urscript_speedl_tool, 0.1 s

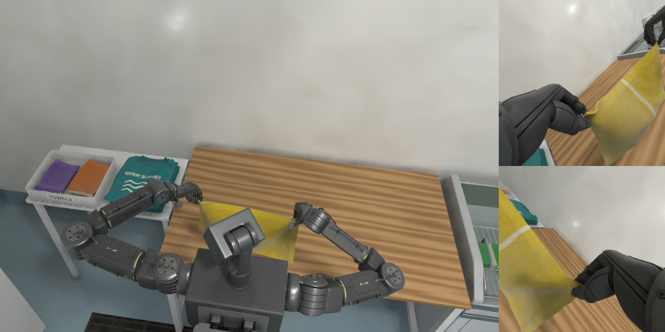R 219 1256 943, -10 98 18, -11 -19 98, 2, tips 12 28 105, 18 42 105, 3 43 106, -10 38 103, -23 40 92. L -157 1236 1001, 36 93 3, -56 24 -80, 1, tips 12 -32 105, 18 -48 106, 3 -43 105, -11 -40 103, -23 -42 92. Base. Camera 1651, 2 72 69, 100 -3 0

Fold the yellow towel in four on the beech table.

speedl(in_tool([0.002, 0.003, -0.013, -0.03, -0.03, -0.01]), a=5) # right
rq_move(255) # right
set_thumb([0.000, 0.000, 0.000]) # right
set_index([0.000, 0.000, 0.000]) # right
set_middle([0.000, 0.000, 0.000]) # right
set_ring([0.000, 0.000, 0.000]) # right
set_little([0.000, 0.000, 0.000]) # right
speedl(in_tool([-0.011, 0.010, 0.015, -0.05, 0.06, -0.17]), a=5) # left
rq_move(254) # left
set_thumb([0.000, 0.000, 0.000]) # left
set_index([0.000, 0.000, 0.000]) # left
set_middle([0.000, 0.000, 0.000]) # left
set_ring([0.000, 0.000, 0.000]) # left
set_little([0.000, 0.000, 0.000]) # left
set_base([0.000, 0.000, 0.00])
